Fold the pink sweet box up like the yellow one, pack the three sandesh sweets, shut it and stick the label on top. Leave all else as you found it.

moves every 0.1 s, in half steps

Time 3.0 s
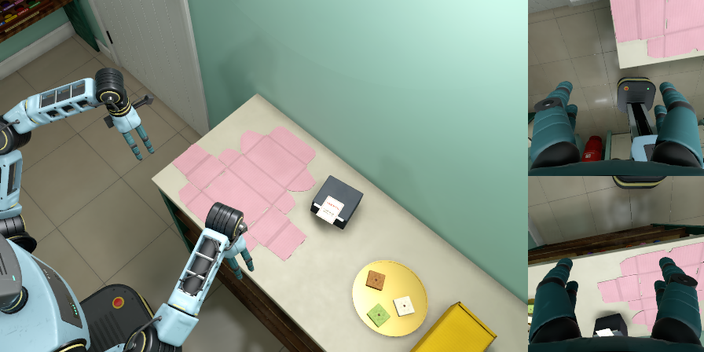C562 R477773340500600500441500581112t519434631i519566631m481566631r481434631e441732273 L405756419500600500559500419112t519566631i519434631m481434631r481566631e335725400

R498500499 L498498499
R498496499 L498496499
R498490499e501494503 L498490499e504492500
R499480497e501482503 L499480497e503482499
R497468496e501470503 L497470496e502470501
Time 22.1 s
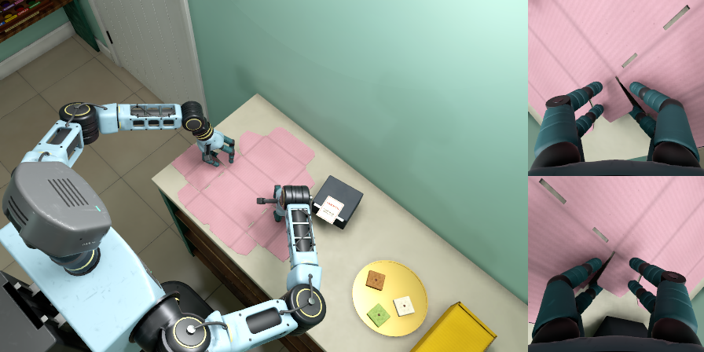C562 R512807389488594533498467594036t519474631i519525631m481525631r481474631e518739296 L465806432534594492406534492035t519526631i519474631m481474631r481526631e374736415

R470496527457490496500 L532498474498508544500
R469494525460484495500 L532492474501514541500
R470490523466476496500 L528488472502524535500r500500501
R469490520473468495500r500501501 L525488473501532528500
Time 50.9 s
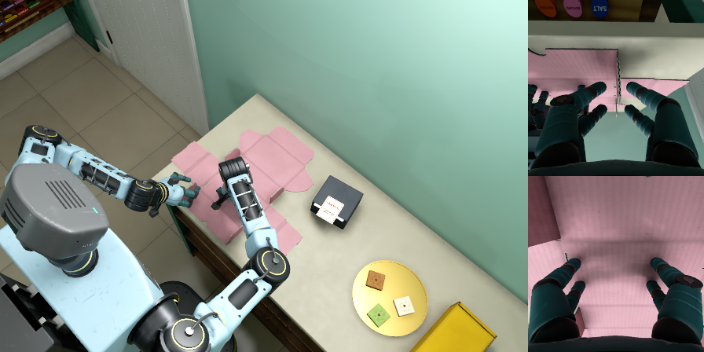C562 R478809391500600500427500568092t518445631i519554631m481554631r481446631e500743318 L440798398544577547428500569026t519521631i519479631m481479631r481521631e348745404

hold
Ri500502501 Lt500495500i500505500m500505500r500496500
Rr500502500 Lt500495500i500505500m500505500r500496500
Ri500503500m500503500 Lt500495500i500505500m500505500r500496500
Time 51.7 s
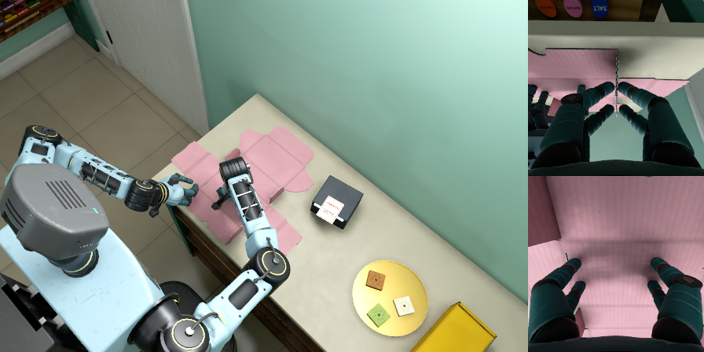C562 R478809391500600500427500568092t519446631i519554631m481555631r481446631e500743318 L441798398544577547428500569002t519509631i519491631m481490631r481512631e348745404

Lt500497500i500505500m500505500r500496500
Rm500500499 Lt500501500i500500499m500504500r500496500
Rm500500499 Li500500499r500496500
R499522497m500499500r500501501 Lt500498499i500503499r500499500
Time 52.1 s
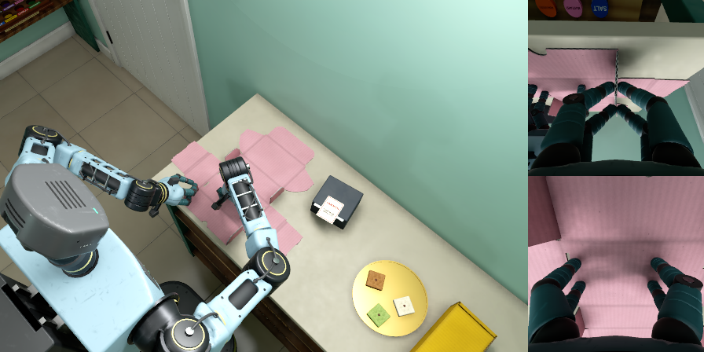C562 R478809391500600500427500568092t519446631i519554631m481555631r481446631e500743318 L441798398544577547428500569002t519509632i519491631m481494632r481508631e348745404

Lt500489495i500516493m500513493r500488494
Ri500502501 Lt500481490i500527485m500525484r500476485
Lt500477486i500533477m500532477r500469478
Lm500530478
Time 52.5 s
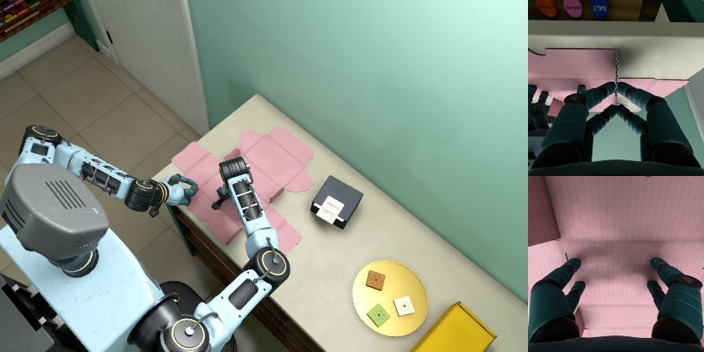C562 R478809391500600500427500568092t519446631i519554631m481554631r481446631e500743318 L441798399544577547428500569000t519507631i519494631m481496630r481506630e348745404

Lt500478487
Rt501503501i500503500
hold
L501500503
Rt500503501
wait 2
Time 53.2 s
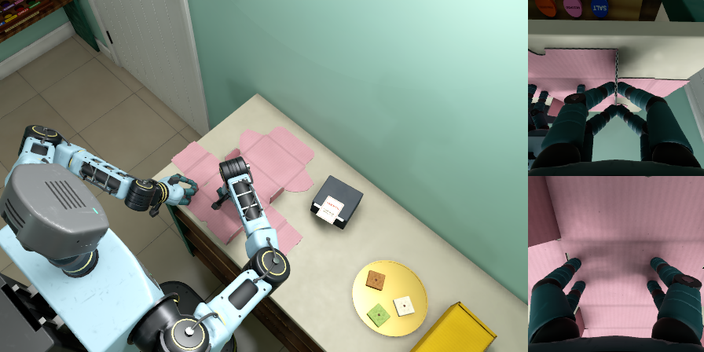C562 R478809391500600500427500568092t519446631i519554631m481554631r481446631e500743318 L441798399544577547428500569000t519506630i519494631m481496630r481506630e348745404

L503498504499500502500
L511490513491500509500
L524482524483500516500
L533478533477500522500
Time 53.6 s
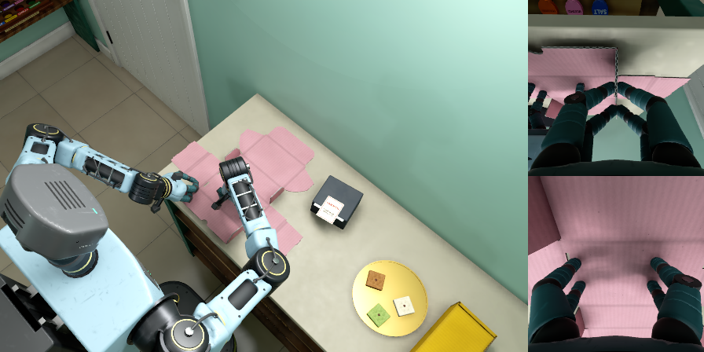C562 R478809391500600500427500568092t519446631i519554631m481554631r481446631e499743318 L442797400541580543428500569000t519506630i519494631m481496630r481506630e350745405

L539482538476500524500
L542488540474500525500
L545494544475500523500
Ri500502500 L544500541475500523500
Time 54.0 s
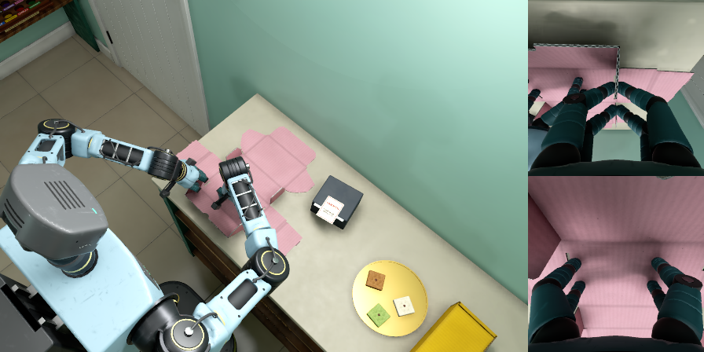C562 R478809391500600500427500569093t519446631i519555631m481554631r481446631e499743319 L448795406526592528428500569000t519506630i519494631m481496630r481506630e359744409

L545508544476500524500
Ri500501500 L542518540477500522500
L541524539478500520500
Rr500502501 L537532533485500512500
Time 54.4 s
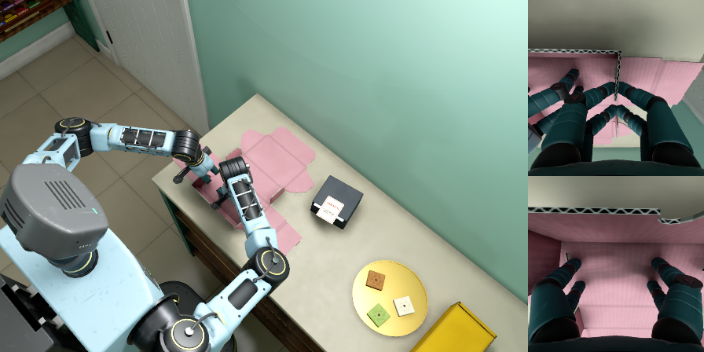C562 R478809391501600500427500569093t519446631i519555631m481555631r481446631e499742319 L454797413513598514428499569000t519506630i519494631m481496630r481506630e370745411

Rm500499501r500502500 L532536530
L521530520
hold
Ri500500501 L505510503t500479488
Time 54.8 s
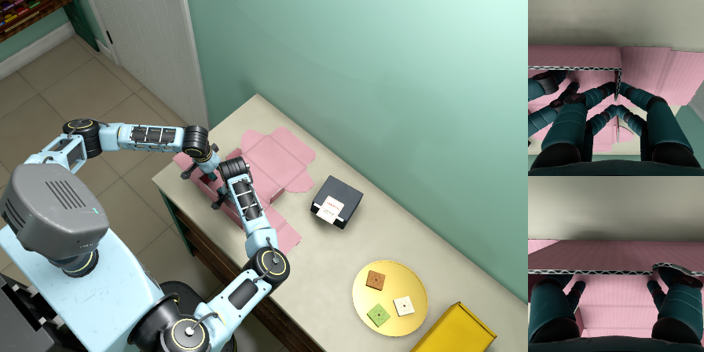C562 R478809391501600500427500569093t519446631i519555631m481555631r481446631e499743319 L458800416511599512428500570000t519506630i519494631m481496630r481506630e375745410

Ri500499500r500502500
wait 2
L502502501500500500500
Rm500499500 Li500533476
L502502501
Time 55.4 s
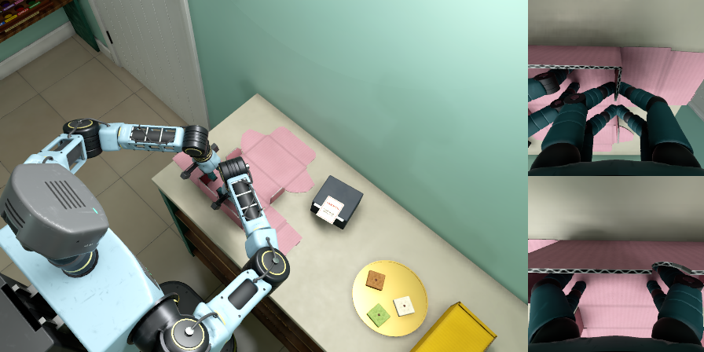C562 R478809391501600500427500569093t519446631i519555631m481554631r481447631e499743318 L458800416511599511428500570000t519506630i519494631m481496630r481506630e375745410

Rr500501501
Ri500499501
Rt500504501 L502500501500500500500
Rm500499501r500501501 Lm500529478r500471479
L502502501m500528478r500472479
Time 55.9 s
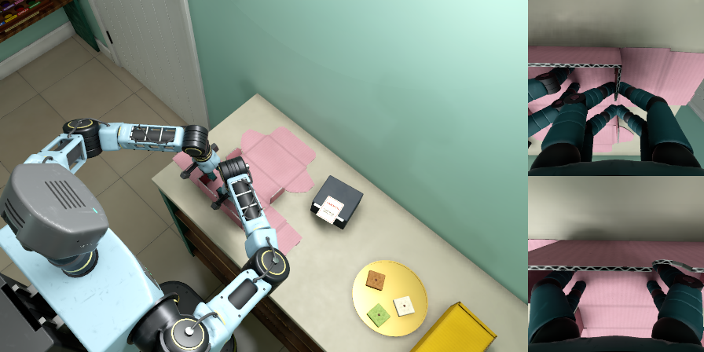C562 R478809391501600500427500569093t519445631i519555631m481554631r481447631e499743319 L457800415511599511428500570000t519506630i519494631m481496630r481506630e375745410

Ri500498501 Lt500480488
Rr500500501 Lt500482490i500530479m500525481r500476482
Rr500500501 L504506502t500492496i500514492m500510493r500490493
Rr500499500 L505510503504498497500t500501500i500499500m500495501r500504501
Rr500499500 Lt500503500i500496500m500493501r500507501
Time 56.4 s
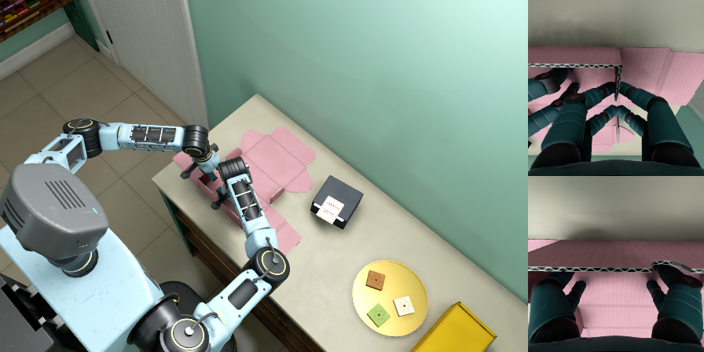C562 R478809391501600501427500569093t519446631i519555631m481554631r481446632e499743318 L458800416511599511428500570000t519508630i519493631m481495629r481508629e375745410

Lt500504500i500495500m500491501r500508501
Lt500513500i500486500m500484501r500514501
Li500488500r500511501
Rt500505501i500498501m500499500
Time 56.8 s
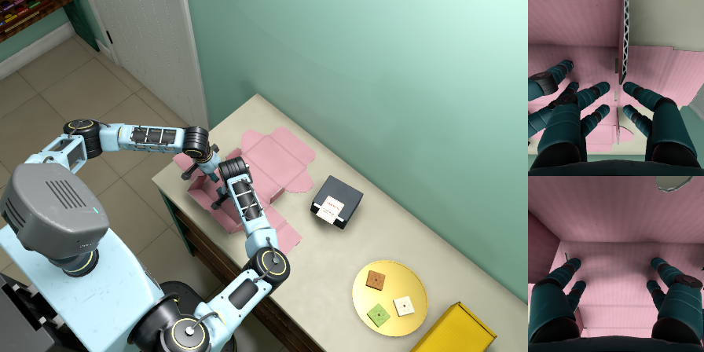C562 R478809391501600501427500569093t519445631i519554631m481554631r481446631e499743318 L458801416512599513428500569016t519517631i519484631m481483631r481518630e375746410

Lt500502500i500497500r500503500
L500502500m500499500r500501500
Rr500499500
Lr500499500
Ri500497501 Lm500501500
hold
L502500501
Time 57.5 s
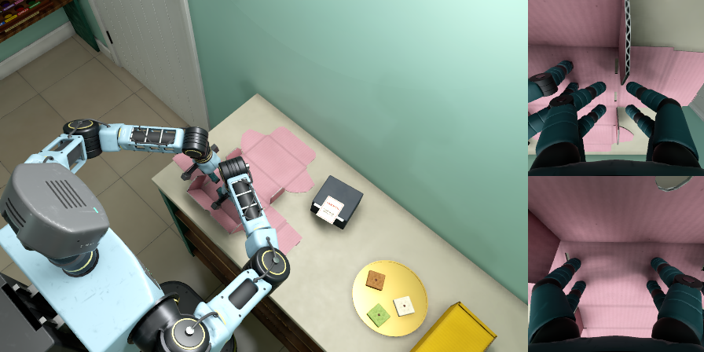C562 R478809391500600500427500568093t519446631i519554631m481554631r481446631e499743318 L458801416512598513428500569026t519521630i519479631m481478631r481522631e375746410

L522504523m500501500r500499500
L550508551500502500500
L573512576
L582510585500504500500
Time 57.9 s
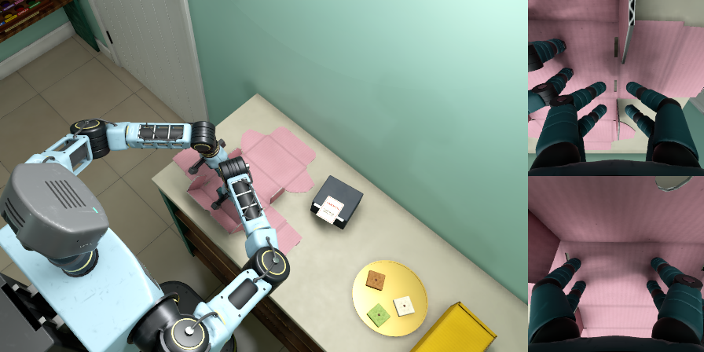C562 R478809391500600500427500568093t519445631i519554631m481554631r481446631e499743318 L464802423512599512428500570026t519521630i519479631m481479631r481521631e382745410

Rt500506501r500499500 L564508567
L536502539
Rm500500501
Rr500498500 L503500504
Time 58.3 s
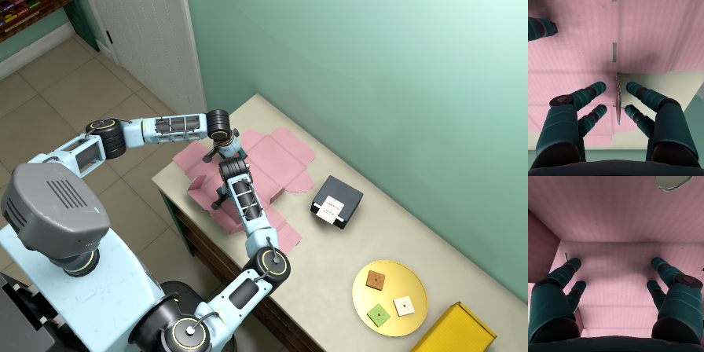C562 R478809391500600500427500568093t519446631i519555631m481554631r481447631e499743318 L472803431512599512429500571026t519521630i519479631m481479631r481521631e391743409

Ri500496501
Lt500499500i500502500m500502500r500499500
Lt500496500i500504500m500504500r500496500
Rm500499500 Li500504500m500504500
Lt500496500i500504500m500504500r500496500
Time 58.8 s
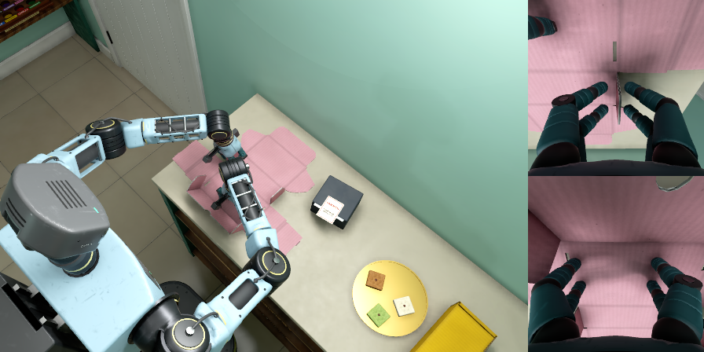C562 R478809391501600501427500568093t519446631i519555631m481554631r481446631e500743318 L473803431512599512429500571021t519519630i519481631m481481631r481519631e392743409

Lt500496500i500504500m500504500r500496500
Rr500498499 Li500504500m500504500r500496500
L500500500t500496500i500504500m500504500r500496500
Ri500495501 Li500504500m500504500r500496500
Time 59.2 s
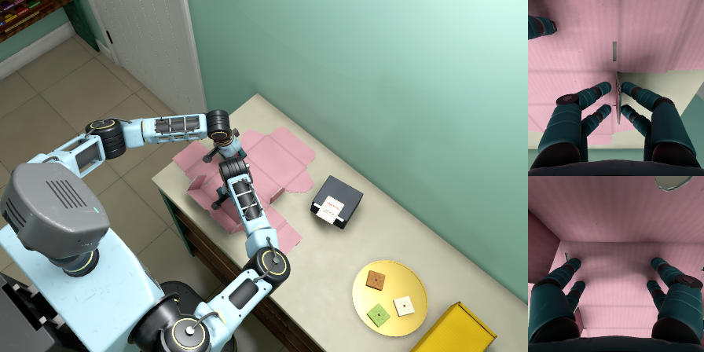C562 R478809391500600500427500568093t519446631i519555631m481554631r481445631e499743318 L472803431512599512429500571011t519514630i519486631m481486631r481514631e391743409

Rt500506501 Lt500496500i500504500m500504500r500496500
Rr500500501 Lt500496500i500504500m500504500r500496500
Rr500501501 Li500504500m500504500r500496500
Lt500496500i500504500m500504500r500496500
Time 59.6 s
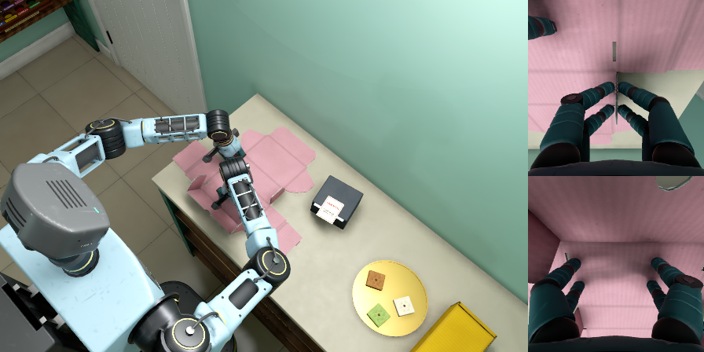C562 R478809391500600500427500568093t519446631i519555631m481554631r481445631e500743318 L472803431512599512429500571002t519509631i519491631m481491631r481510631e391743409

Rt500507501r500502500 Lt500496500i500504500m500504500r500496500
Lt500499500i500502499m500502499r500498499
Lt500491495i500515492m500515492r500486493
Rm500499501r500502501 Lt500483490i500527483m500526483r500475484
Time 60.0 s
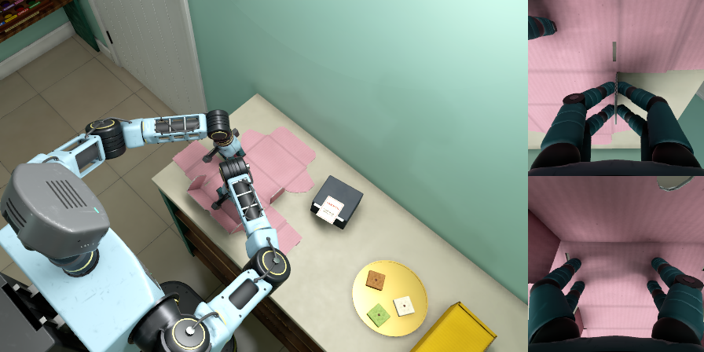C562 R478809391500600500427500568093t519446630i519555631m481554631r481445631e500743318 L472803431512599512429500571000t519507630i519493631m481493630r481507630e391743409

Rt500506502i500494502 Lt500480487i500531478m500531478r500469479
Lm500530479r500470480
R500522496r500503501 L500498500t500481489i500530479r500471480
hold
Ri500493502 L500496500
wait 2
Ri500493501
Rr500504501 L500496500
hold
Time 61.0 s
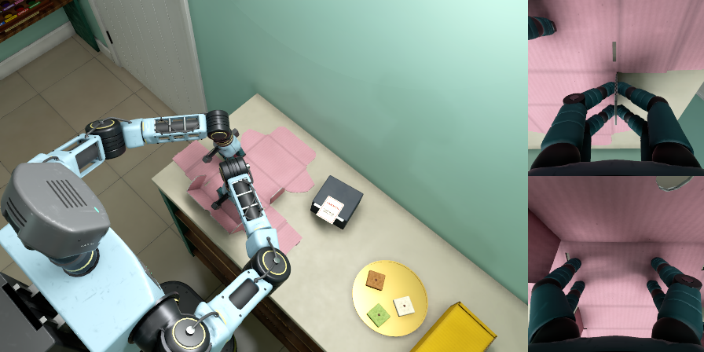C562 R478809391500600500427500568093t519446631i519555631m481554631r481445631e500743318 L472803431512598512429500571000t519506629i519494630m481494630r481506630e391744409

hold
Rt500507502i500493501m500499500 Lt500505501i500506496
Lt500513501i500495499
Ri500492501 Lt500511499i500495499m500529480
Rr500504500 Lt500512500i500495499
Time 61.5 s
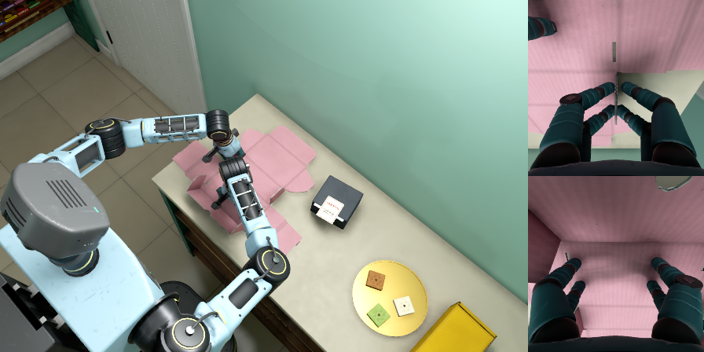C562 R478809391501600500427500568093t519446631i519555631m481554631r481446631e499742318 L472803431512599512429500570007t519514630i519491630m481494630r481507630e391743409

Lt500515500i500494499
Rt500507501 Lt500514501i500492501
Lt500509501i500490501
Rm500498501
